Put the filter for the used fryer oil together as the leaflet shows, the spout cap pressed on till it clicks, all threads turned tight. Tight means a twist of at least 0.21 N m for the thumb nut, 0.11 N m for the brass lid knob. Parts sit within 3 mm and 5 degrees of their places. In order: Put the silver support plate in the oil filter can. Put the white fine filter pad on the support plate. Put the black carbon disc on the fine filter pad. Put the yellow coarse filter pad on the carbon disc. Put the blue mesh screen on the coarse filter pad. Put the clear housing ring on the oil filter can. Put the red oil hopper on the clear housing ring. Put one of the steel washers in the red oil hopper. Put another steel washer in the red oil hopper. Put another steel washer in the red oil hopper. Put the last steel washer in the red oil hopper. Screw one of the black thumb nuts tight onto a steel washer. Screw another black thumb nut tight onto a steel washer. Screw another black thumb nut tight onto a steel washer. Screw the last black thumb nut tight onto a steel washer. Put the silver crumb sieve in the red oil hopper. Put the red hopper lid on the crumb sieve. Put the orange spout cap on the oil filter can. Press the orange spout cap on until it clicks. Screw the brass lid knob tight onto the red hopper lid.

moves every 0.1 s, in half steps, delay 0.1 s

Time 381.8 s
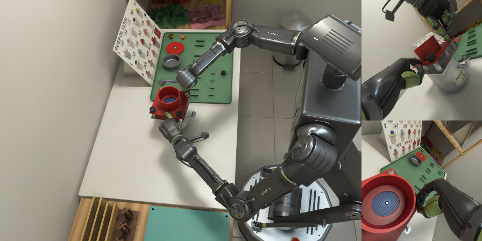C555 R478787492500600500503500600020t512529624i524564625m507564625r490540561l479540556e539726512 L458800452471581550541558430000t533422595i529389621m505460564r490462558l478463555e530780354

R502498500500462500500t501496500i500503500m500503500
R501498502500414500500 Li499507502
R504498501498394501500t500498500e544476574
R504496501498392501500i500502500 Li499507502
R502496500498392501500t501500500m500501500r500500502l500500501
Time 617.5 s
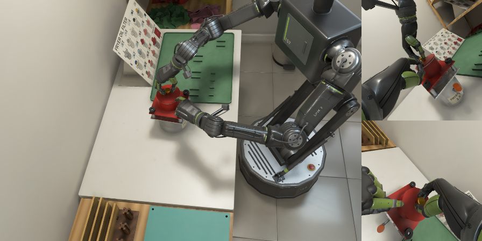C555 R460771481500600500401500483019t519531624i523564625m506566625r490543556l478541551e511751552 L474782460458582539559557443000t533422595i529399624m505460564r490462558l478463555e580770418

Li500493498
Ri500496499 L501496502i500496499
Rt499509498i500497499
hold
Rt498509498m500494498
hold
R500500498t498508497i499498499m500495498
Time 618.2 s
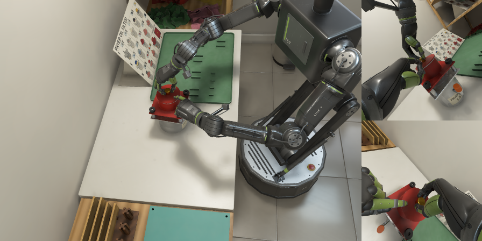C555 R459771481500600500401500483019t518530624i524563625m506566625r490543556l478541551e511751552 L474782460458582539559557443000t533422595i529390622m505460564r490462558l478463555e580770418

hold
R500498498
R500498498t498511497i500497499m500494498
Rt498514496i500495499m500492497
Rt498515496
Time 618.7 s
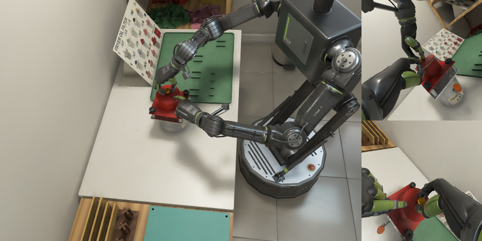C555 R459771480500600500401500484019t517530624i523563624m506566625r490543556l478541551e511751551 L474782460458582540559557443000t533422595i529390622m505460564r490462558l478463555e580770418

Ri499495499m500491497
Rt498514496
Rt499507498i499498499m500496498
Rt500500499i501500500m500499500
Rt500498500i500502500m500502500
Rt500496500i500504500m500504500
Rt500496500i500505500m500505500
Rm500503500
Rt499497500i500503500r500498504l500500502
Ri500503500l500499503
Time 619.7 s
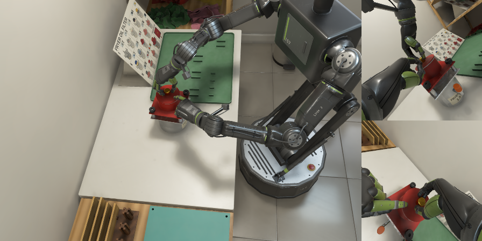C555 R459771480500600500401500483029t517525624i524568625m506571625r490543556l478541551e511751551 L474782460458582540559557443000t533422595i529390622m505460564r490462558l478463555e580770418

Rm501500500r500498507l501498506
Rr500500504l500499503
Rt499499500r500500504
Rl500500502
Rt499499501r500500502l500500502
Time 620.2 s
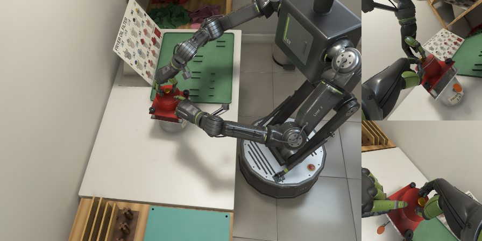C555 R459771480500600500401500483032t516524624i524570625m506571625r490541563l478540556e511751551 L474782460458582540559557443000t533422595i529390622m505460564r490462558l478463555e580770418

Rr500500502
Rl500500502
Rr500499501
R504496501
Rr500499501
Rl501499501
hold
R502496500
R501486502
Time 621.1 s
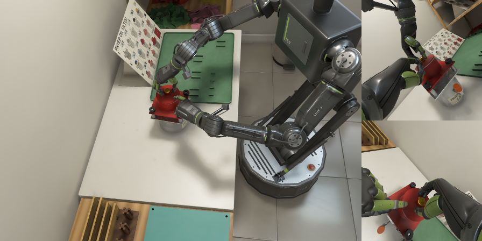C555 R459771480500600500401500483033t515523625i524570625m507571625r490540566l479539560e511751551 L474782460458582540559557443000t533422595i529390622m505460564r490462558l478463555e580770418

R500474502e492482498
R500472502
R501478502
R501484502
hold
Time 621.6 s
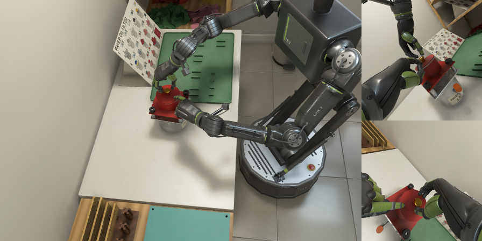C555 R459766480500600500401500484033t515523625i524570625m507571625r490540566l479539560e509748551 L474782460458582540559557443000t533422595i529390622m505460564r490462558l478463555e580770418

hold
hold
R503482503t500488500i500512501m500512501 L507482496
R506466508t500485500i500515501m500515501 L512466491
R514456528m500513500 L519448482
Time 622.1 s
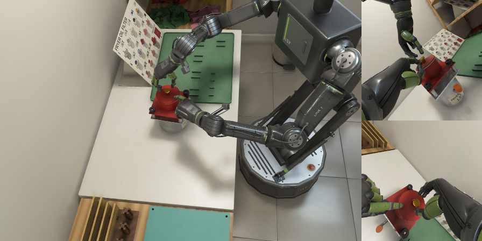C555 R459763481500600500401500484044t515517625i524577626m507577626r490540566l479539560e509747551 L475780460458582539559557443000t533422595i529390622m505460564r490462558l478463555e580769417

R524456555 L527438471
R534466582 L539434456
R542478602 L548438443
R546484611 L548450443
R545484609e519492603 L542464450
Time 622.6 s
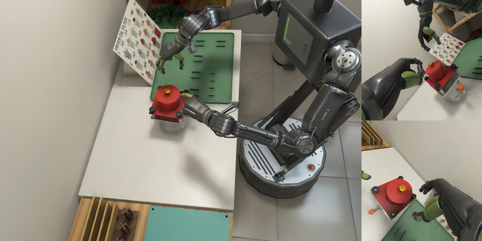C555 R467755501499600499401499484063t515508625i524585626m507586625r490540566l479539560e509747565 L484764448458582539559558443000t533422595i529390622m505460564r490462558l478463555e586765407

R538482591e517468603 L531476462
R530482573502500499500e517456588 L520484474
R521484552e515468561 L511492486
R515488534
R509494516
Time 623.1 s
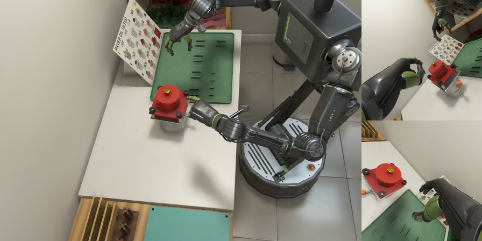C555 R475751521499600500401499483063t515508625i524585626m507586625r490540566l479539560e514741590 L490759441458582539559558443000t533422595i529390622m505460564r490462558l478463555e591763401

R505496505
hold
hold
hold
hold
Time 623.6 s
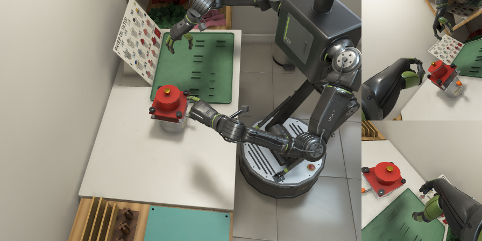C555 R475750522500600500401500483063t515508625i524585626m507586625r490540566l479539560e515740592 L490760441458582540559557443000t533422595i529390622m505460564r490462558l478463555e591763401

hold
hold
hold
hold
hold
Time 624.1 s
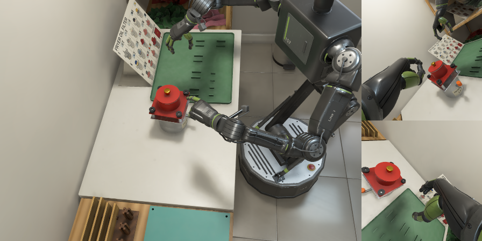C555 R475750522500600500401500483063t515508625i524585626m507586625r490540566l479539560e515740592 L490760441458582540559557443000t533422595i529390622m505460564r490462558l478463555e591763401

done
